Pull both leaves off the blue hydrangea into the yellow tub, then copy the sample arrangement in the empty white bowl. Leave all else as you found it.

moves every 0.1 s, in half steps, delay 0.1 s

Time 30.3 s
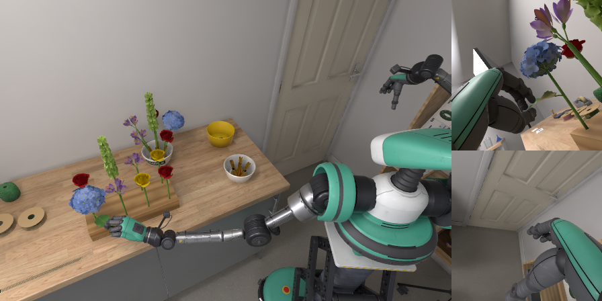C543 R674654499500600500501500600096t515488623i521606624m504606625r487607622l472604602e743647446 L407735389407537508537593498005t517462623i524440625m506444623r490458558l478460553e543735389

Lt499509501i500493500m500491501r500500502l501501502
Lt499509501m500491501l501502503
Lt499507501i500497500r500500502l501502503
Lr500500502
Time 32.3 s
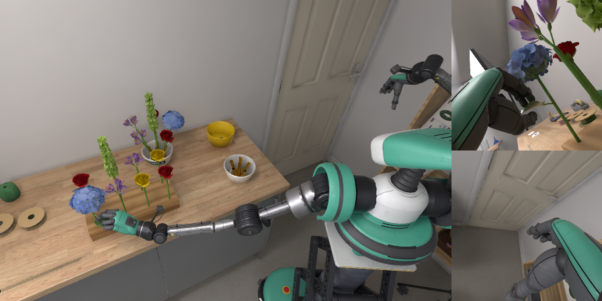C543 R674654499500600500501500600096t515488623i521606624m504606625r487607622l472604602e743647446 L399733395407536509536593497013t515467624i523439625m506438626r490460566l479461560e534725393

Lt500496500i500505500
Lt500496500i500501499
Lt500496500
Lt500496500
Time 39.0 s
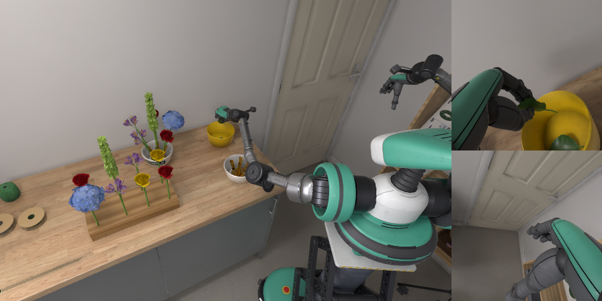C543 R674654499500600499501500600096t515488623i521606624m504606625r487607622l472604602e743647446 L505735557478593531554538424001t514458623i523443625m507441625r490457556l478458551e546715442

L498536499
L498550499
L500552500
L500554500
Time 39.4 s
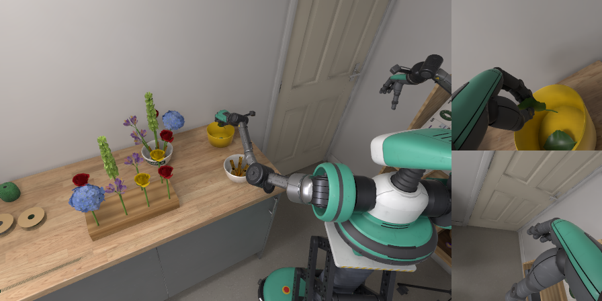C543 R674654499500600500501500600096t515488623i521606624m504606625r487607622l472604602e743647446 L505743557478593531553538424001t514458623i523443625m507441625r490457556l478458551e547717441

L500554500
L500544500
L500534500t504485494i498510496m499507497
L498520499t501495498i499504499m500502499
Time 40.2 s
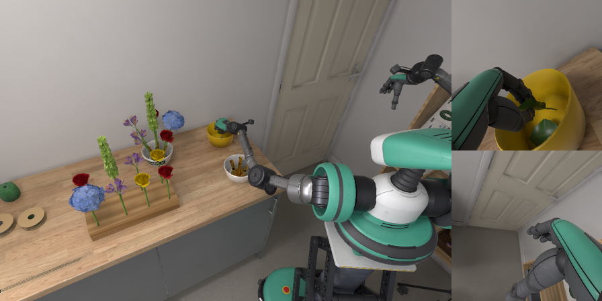C543 R674654499500600499501500600096t515488623i521606624m504606625r487607622l472604602e743647446 L505754557478593531553538424005t514460623i523441625m507440625r490457556l478458551e550720441

Lt500507500i500495499m500495500r500501501l500501501
Lt501508501i500496500r500501502l500500503
Lt501507501m500499500r500502506l500501504
Lt501504501m500500501r500501504l501502506
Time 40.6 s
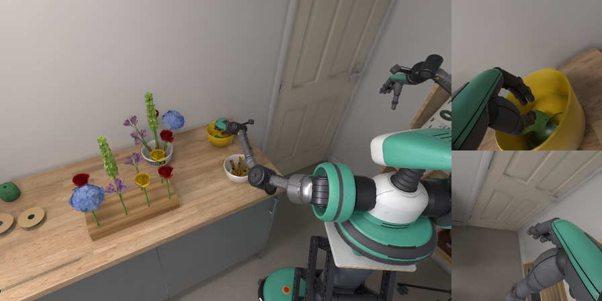C543 R674654499500600499501501600096t515488623i521606624m504606625r487607622l472604602e743647446 L505754557478593531553538424016t514467624i523437625m507435625r490458557l478458553e550720441

L500496500t501503500i500499500r500502506
L500476500m500499500r500501505l500501502
L498454499501500498500t500502500i500499500l500500502
L496438488504500493500
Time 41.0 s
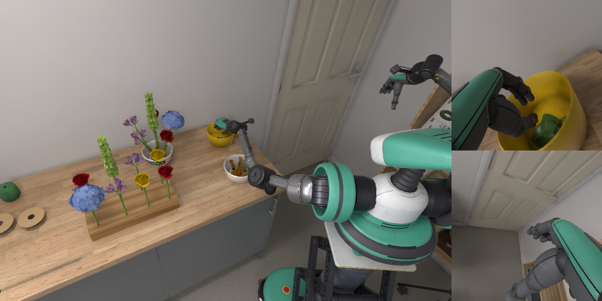C543 R674654499500600499501501600096t515488623i521606624m504606625r487607622l472604602e743647446 L505752557478593531553538424021t515471624i523436625m507435625r490460564l478460557e550720441

L491434474508500488500r500500501
L486428452512498482500
L481424435517498475500l501501501e447502428
L479420423521498473500
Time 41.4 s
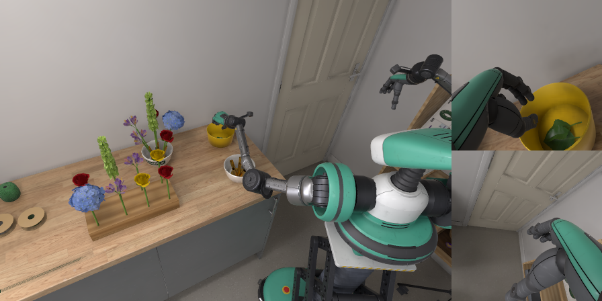C543 R674654500500600499501501600096t515488623i521606624m504606625r487607622l472604602e743647446 L503738551487592537558537427022t515472624i523435625m507435625r490460566l478460559e544720435

L478418418521498473500
L479416416519498472500
L481418417520498470500
L482418418520500470500
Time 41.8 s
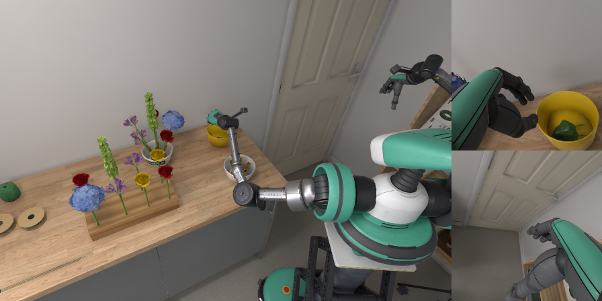C543 R674654499500600499501501600096t515488623i521606624m504606625r487607622l472604602e743647446 L500721535504586550566536434022t515472624i523435625m507435625r490460566l479461560e534719418

L481418417519500472500
L479420419518498473500
L482424423516498472500
L484432430513500477500
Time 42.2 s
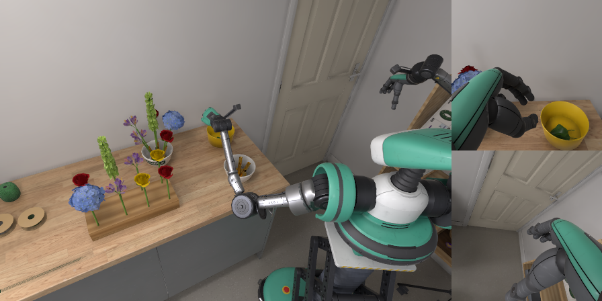C543 R674654499500600499501501600096t515488623i521606624m504606625r487607622l472604602e743647446 L498704519519576562573531439022t515472624i523435625m507435625r490460566l479461560e532721407

L487442441511500483500
L489456455508500488500
L492468468503500492500
L495482482501500496500
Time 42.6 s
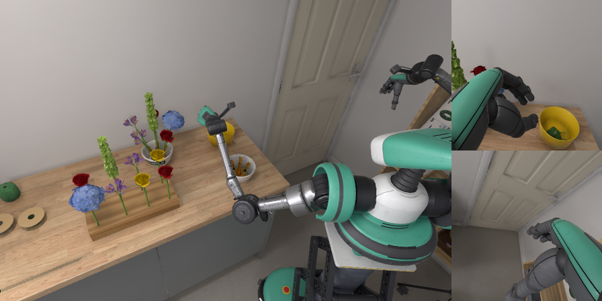C543 R674654499500600499501501600096t515488623i521606624m504606625r487607622l472604602e743647446 L496692507527569567576528441022t515472624i523435625m507435625r490460566l479461560e533723405

hold
hold
hold
B499502502
B498506507
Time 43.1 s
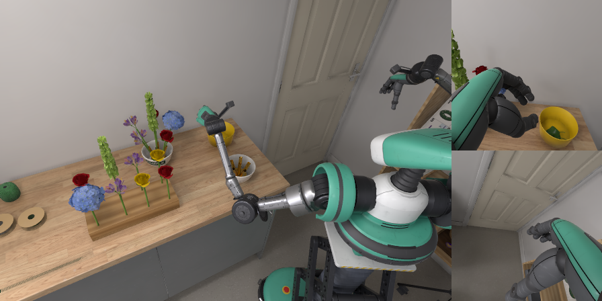C543 R674654499500600499501501600096t515488623i521606624m504606625r487607622l472604602e743647446 L496691506528569567576527441022t515472624i523435625m507435625r490460566l479461560e533723405

B496512514
B493518522
B491525529
B488530536
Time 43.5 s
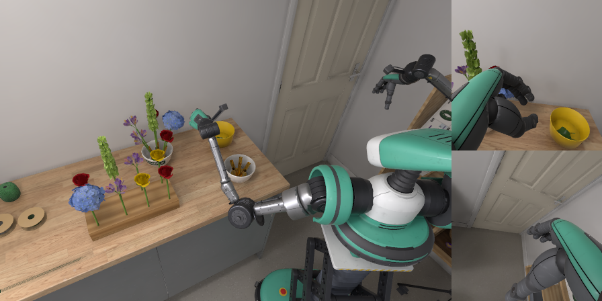C543 R664654499500600499497501600096t515488623i521606624m504606625r487607622l472604602e736647448 L485690497525569568579527445022t515472624i523435625m507435625r490460566l479461560e528723399

B486535541
B485538546
B484541550
B482543553
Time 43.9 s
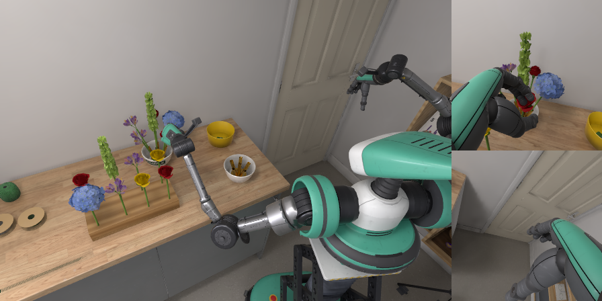C543 R636654494500600500484501599096t515488623i521606624m504606625r487607622l472604602e715647452 L458691470516569571585527455022t515472624i523435625m507435625r490460566l479461560e514723379

B482544554
B482544554
B482544553
B483542551
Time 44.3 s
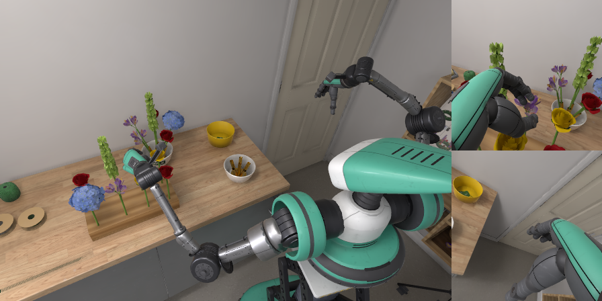C543 R601654483501600500469501595096t515488623i521606624m504606625r487607622l472604602e687647454 L430691432505569573591527468022t515472624i523435625m507435625r490460566l479461560e499723351

B484539548
B486536544
B488532538
B490527532
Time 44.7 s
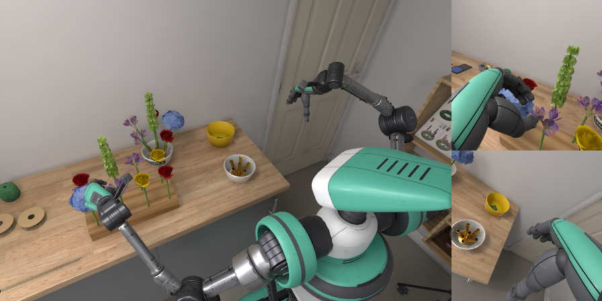C543 R573654469501600500457500590096t515488623i521606624m504606625r487607622l472604602e661647452 L410691395495568573594527481022t515472624i523435625m507435625r490460566l479461560e490723324

B492521525
B494515518
B497508510
hold
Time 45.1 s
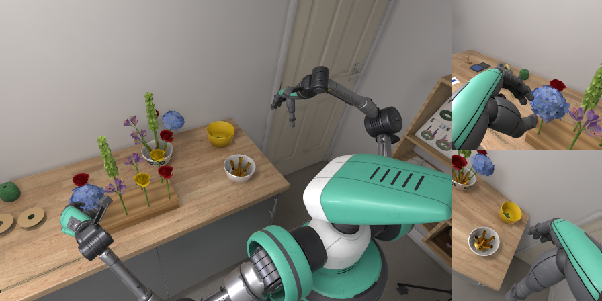C543 R560654460501600500451500587096t515488623i521606624m504606625r487607622l472604602e647647449 L402691376490568572596527487022t515472624i523435625m507435625r490460566l479461560e486723308

hold
hold
hold
hold
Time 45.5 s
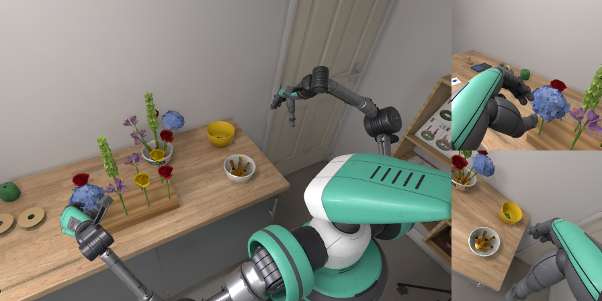C543 R560654461501600500451501587096t515488623i521606624m504606625r487607622l472604602e646647449 L403690376490569572596527488022t515472624i523435625m507435625r490460566l479461560e486723307

hold
hold
hold
hold
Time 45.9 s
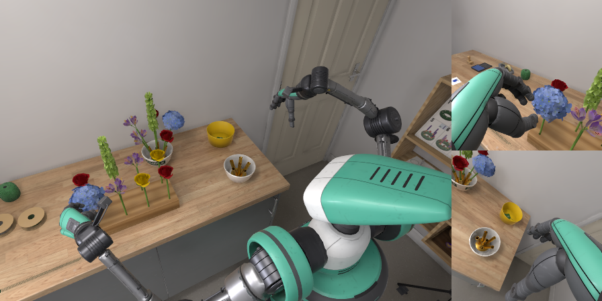C543 R560654460501600500450500587096t515488623i521606624m504606625r487607622l472604602e646647449 L402691376490569572596527488022t515472624i523435625m507435625r490460566l479461560e486723307

L493520503507500497500
L484542502514500493500
L478564500522498488500
L474576499528498487500
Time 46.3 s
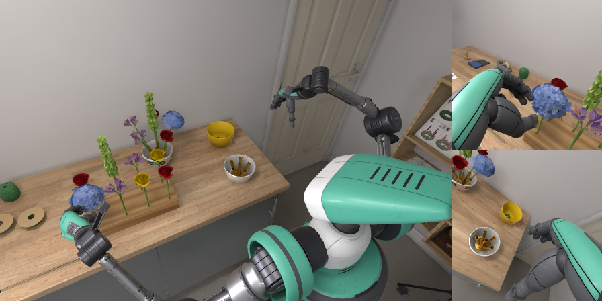C543 R560654461501600500450500587096t515488623i521606624m504606625r487607622l472604602e646647449 L400696376492564576596524489022t515472624i523435625m507435625r490460566l479461560e487725308

L471592504532498485500
L467600509534498484500
L465604517536498486500
L463602526536498486500
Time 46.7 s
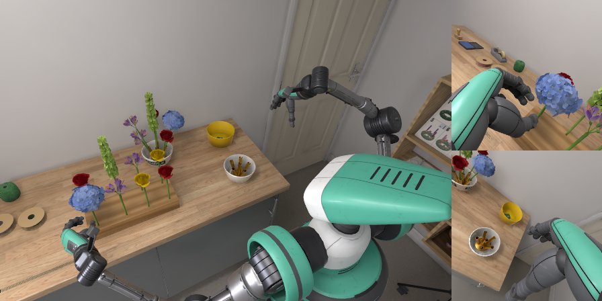C543 R560654461501600500450500587096t515488623i521606624m504606625r487607622l472604602e646647449 L394714378497545589599516495022t515472624i523435625m507434625r490460566l479461560e493734315

L464596536534498484500
L466584540534498484500
L473566540531498487500
L482548538527498489500
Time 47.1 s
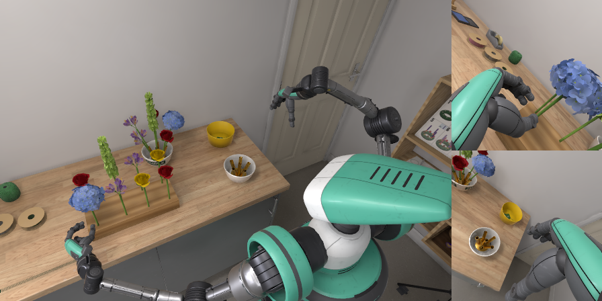C543 R560654461501600500450500587096t515488623i521606624m504606625r487607622l472604602e646647449 L386732385500521598600506499022t515472624i523435625m507434625r490460566l479461560e494737326

L488530536517498492500
L493518532512498493500
L497508519
L500502507
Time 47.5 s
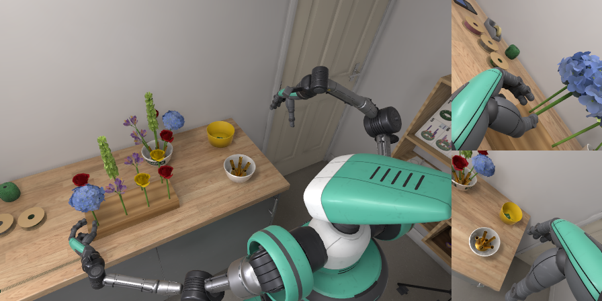C543 R560654461501600500451500587096t515488623i521606624m504606625r487607622l472604602e646647449 L384738392500509600600500500022t515472624i523435625m507435625r490460566l479461560e492735334

L500498500500500500500
hold
hold
hold
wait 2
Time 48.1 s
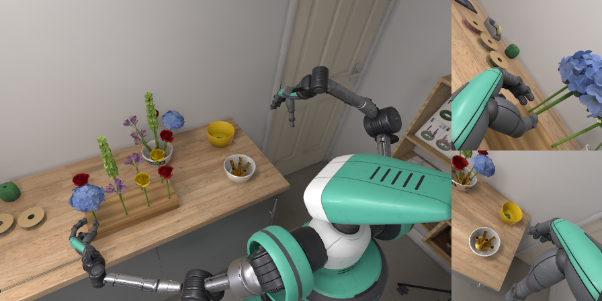C543 R560654461501600500451501587096t515488623i521606624m504606625r487607622l472604602e646647449 L384738392500509600600500500022t515472624i523435625m507435625r490460566l479461560e492735335

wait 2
L501500520501498506500
L502502540501498510500
L502504547499500509500
L501504539
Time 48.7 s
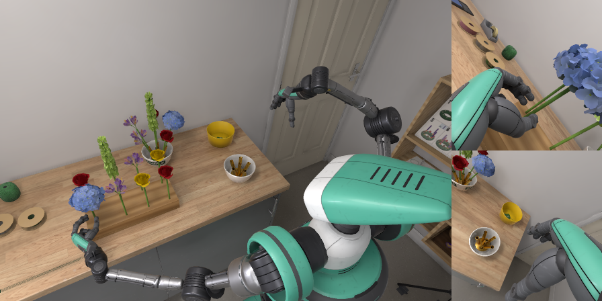C543 R560654460501600500451500587096t515488623i521606624m504606625r487607622l472604602e646647449 L384738397498509600600504501022t515472624i523435625m507435625r490460566l479461560e493735338

L500502522
hold
hold
Lt500498500i500502500m500502500
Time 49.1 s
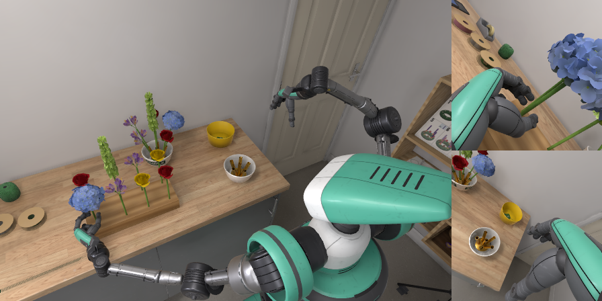C543 R560654461501600500450501587096t515488623i521606624m504606625r487607622l472604602e646647449 L383739401498510600600505501022t515472624i523435625m507435625r490460566l479461560e492734341

L502500501t500496500i500505500m500504500
Lm500504500
Lt500496500i500505500m500504500
Lt500497500i500505500m500504500
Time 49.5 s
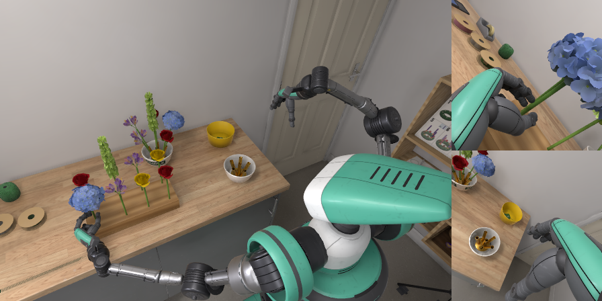C543 R560654461501600500451501587096t515488623i521606624m504606625r487607622l472604602e646647449 L384739401498510600600505501014t515468624i523440625m507438625r490460566l479461560e492734341

Lt500497500i500505500m500504500
Lt500497500i500505500m500505500
Lt500496500i500505500m500505500
Lt500496500i500500499m500505500
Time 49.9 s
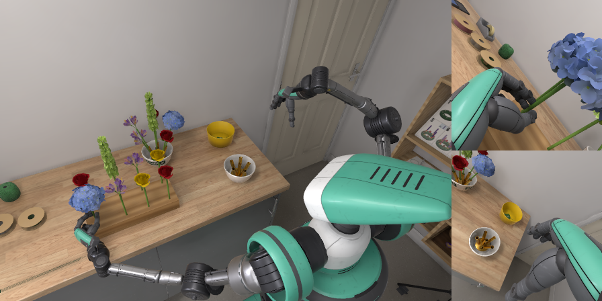C543 R560654461501600500450500587096t515488623i521606624m504606625r487607622l472604602e646647449 L384739401498510600600505501006t515465624i524444626m507443625r490460566l479461560e492734341

Lt500501500i500502499m499500500
Lt500496499i499504499m499501499r500500499l500500499
Lr500500497l500500498
Lm500502499l500500497
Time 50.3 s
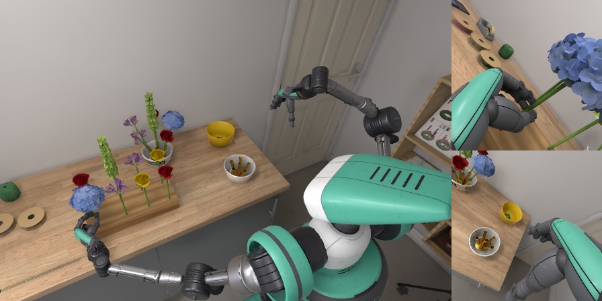C543 R560654461501600500450501587096t515488623i521606624m504606625r487607622l472604602e646647449 L384739401498510600600505501004t515464624i524445626m506444625r490460565l479461559e492734341

Lr500500497
Lr500499498l500499498
hold
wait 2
L500480500t500494498i499505498m500503499r500500499l500500499
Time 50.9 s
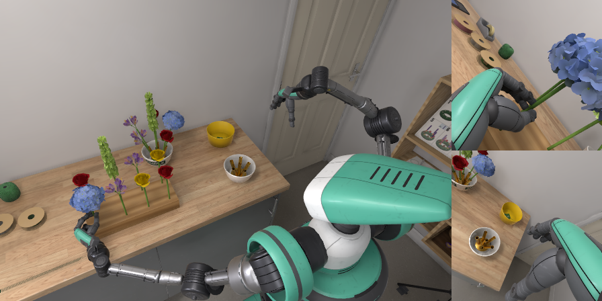C543 R560654461501600500451500587096t515488623i521606624m504606625r487607622l472604602e646647449 L384739401498510600600505501004t515464624i524446626m506445625r490459562l479460556e492734341

L501460498t501490496i499507497m500505498r500499498l500500498
L501444498t502487495i499508497m500506497r500500497
L504444498l501499498
L501448498500498500500t501487496r499499497l501499498
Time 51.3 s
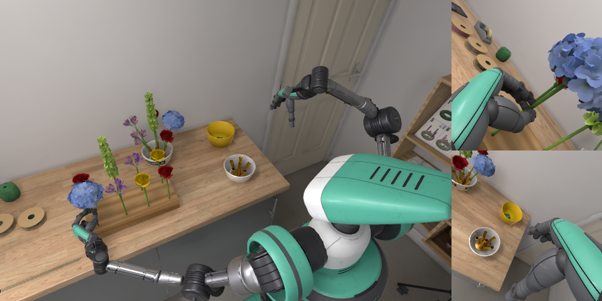C543 R560654461501600500451501587096t515488623i521606624m504606625r487607622l472604602e646647449 L384731401498509600600505501002t515463624i524447625m507446625r490459559l478460554e492735339

L501460498l500499498
L500476500
hold
Lt502487496r500499499l500499499
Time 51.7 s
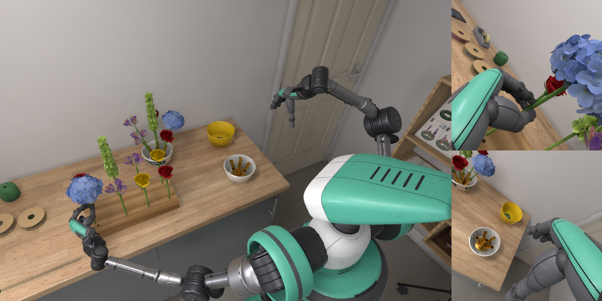C543 R560654461501600500450501587096t515488623i521606624m504606625r487607622l472604602e646647449 L384724401498510600600505502001t515463624i524447625m507445625r490458557l478459552e492735338

hold
L504496498
L511480491
L522462481498500499500
L539444478498500496500
